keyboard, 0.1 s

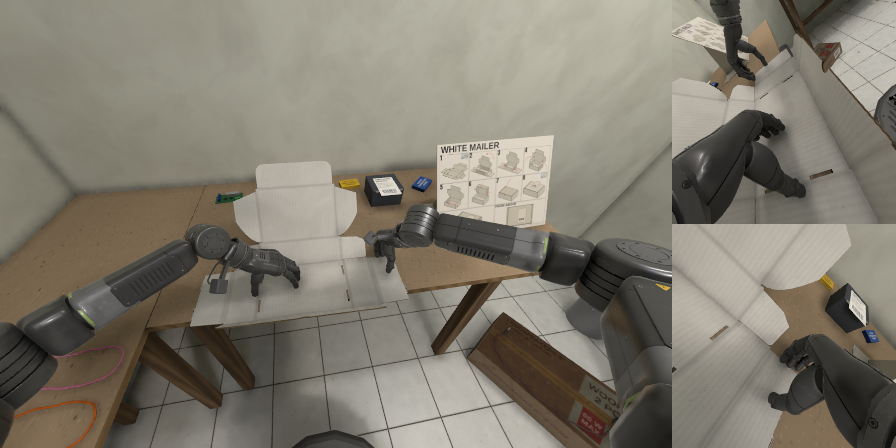R 145 546 448, 3 99 -11, -25 12 96, 50, tips 15 15 125, 21 80 126, 4 79 126, -12 80 122, -27 82 109. L -152 553 360, 1 100 1, -96 1 -28, 90, tips 15 6 124, 21 -99 125, 4 -98 125, -12 -100 121, -28 -98 106. Base. Head -10 38. Camera 1350, 1 67 74, 100 -1 0

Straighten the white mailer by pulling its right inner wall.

R> r11 w2 x1 L> f1
